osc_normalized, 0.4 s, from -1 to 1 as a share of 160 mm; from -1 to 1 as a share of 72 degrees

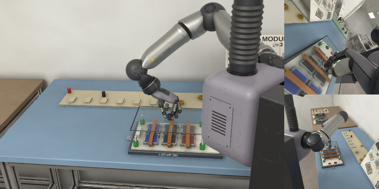R 360 -70 100, -3 -2 -100, -76 -65 3, 11, tips 13 28 104, 20 51 105, 6 51 106, -9 35 47. Base. Camera -361 642 694, 69 -57 -45, -65 -75 -5

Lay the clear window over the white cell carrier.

[-0.007, 0.003, -0.110, 0.002, 0.007, 0.022, 1.00, 0.000, 0.000, 0.000, 0.000, 0.000, 0.000, 0.000, 0.000, 0.000, 0.000, 0.000, 0.000, 0.000, 0.000, 0.000]
